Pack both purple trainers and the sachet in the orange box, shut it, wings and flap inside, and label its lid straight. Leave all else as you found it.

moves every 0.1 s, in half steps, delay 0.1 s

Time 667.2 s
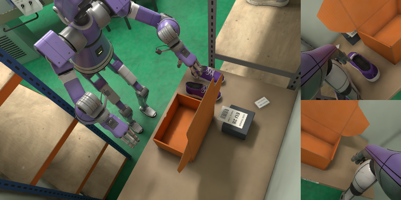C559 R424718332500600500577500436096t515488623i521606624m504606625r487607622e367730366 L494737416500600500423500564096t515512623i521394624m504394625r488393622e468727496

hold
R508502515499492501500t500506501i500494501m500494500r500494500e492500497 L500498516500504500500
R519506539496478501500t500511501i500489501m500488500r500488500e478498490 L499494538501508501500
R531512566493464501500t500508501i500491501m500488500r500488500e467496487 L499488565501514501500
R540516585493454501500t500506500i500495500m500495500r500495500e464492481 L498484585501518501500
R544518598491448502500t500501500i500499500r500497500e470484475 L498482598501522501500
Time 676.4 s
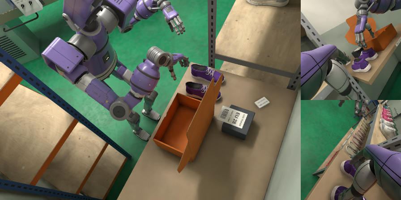C559 R482733415517596479549510587076t515501625i521593626m504592625r488593622e416720362 L481734485523585453463553577096t515512623i521394624m504394625r488393622e401740525

B548485516
B551484517
B546486515
B533489511
B517494506
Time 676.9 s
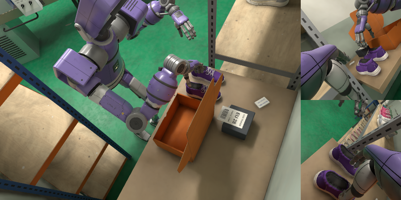C559 R501734402518596480544510589076t515501625i521593626m504592625r488593622e436719346 L496735471526585454459552575096t515512623i521394624m504394625r488393622e412741507

hold
hold
hold
hold
hold
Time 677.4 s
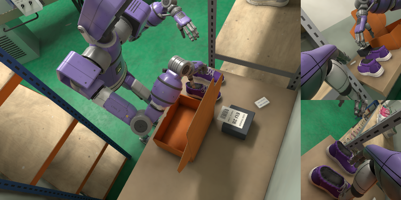C559 R504734400518596480543510590076t515501625i521593626m504592625r488593622e440720343 L498735470526585454458553574096t515512623i521394624m504394625r488393622e414741504

hold
hold
hold
R500502500 L500502500
R500504500e491492501 Le496492493
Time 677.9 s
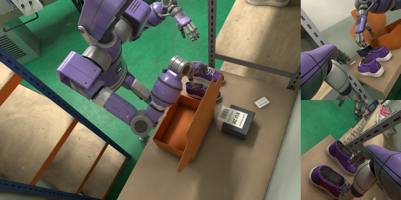C559 R504734400518596480543510590076t515501625i521593626m504592625r488593622e440720343 L498735469526585454458553574096t515512623i521394624m504394625r488393622e414741504

Re483482503 L500502500e493484488
R500502500e479474503 L500502500e489476485
Re475474505 Le489474485
Re473468506 Le489472485
Re472464507 Le491470484
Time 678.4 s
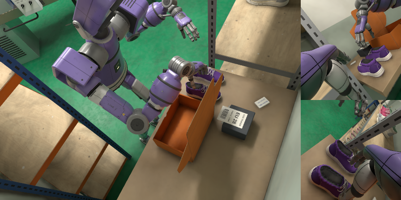C559 R504734400518596480543510590076t515501625i521593626m504592625r488593622e436715344 L498735469526585454458553574096t515512623i521394624m504394625r488393622e413736501

Re471460510 Le491470484
Re472462512 Le492472486
Re475462512 Le494474490
R498500501e477468513 L498500501e496480493
Re482472513 L500498500e497484495
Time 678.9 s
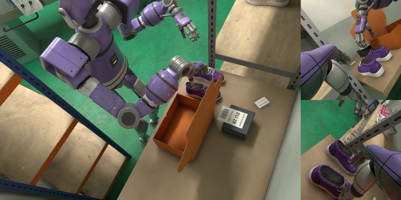C559 R504734400518596480543510590076t515501625i521593626m504592625r488593622e429704346 L498735469526585454458553574096t515512623i521394624m504394625r488393622e410729498

R500498500 L500498500e498490497
Le499494498
hold
hold
hold
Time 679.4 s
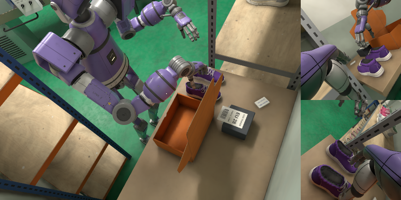C559 R504734400518596480543510590076t515501625i521593626m504592625r488593622e426700349 L498735469526585454458553574096t515512623i521394624m504394625r488393622e410726497

hold
hold
R505510497497500502500
R509524495490500503500
R510536494487500505500
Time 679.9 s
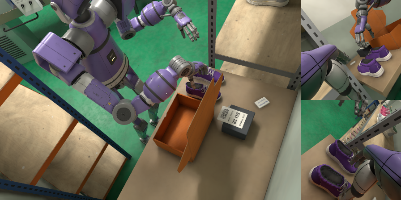C559 R504735400517596480543511590076t515501625i521593626m504592625r488593622e427700349 L498735469526585454458553574096t515512623i521394624m504394625r488393622e410726497

R510544494487500505500
R509548495
R503548498
R500548500500500500500
R500546500
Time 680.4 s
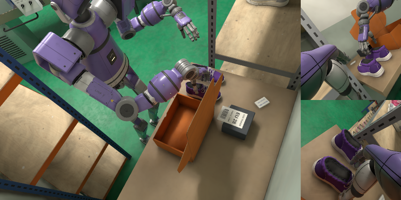C559 R506746398514595472543520588076t515501625i521593626m504592625r488593622e428701353 L498735469526585454458553574096t515512623i521394624m504394625r488393622e410726497

R500540500
R500530500
R500516500
L500500500
hold
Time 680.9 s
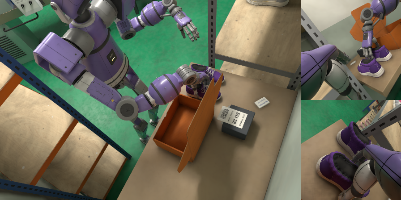C559 R506756398514595472543520588076t515501625i521593626m504592625r488593622e427704355 L498735469526585454458553574096t515512623i521394624m504394625r488393622e410726497

hold
Rt500503500i500496500m500495500r500495500
hold
Ri500496500m500495500r500495500
Rt500503500i500496500m500495500r500495500
Ri500496500m500495500r500495500
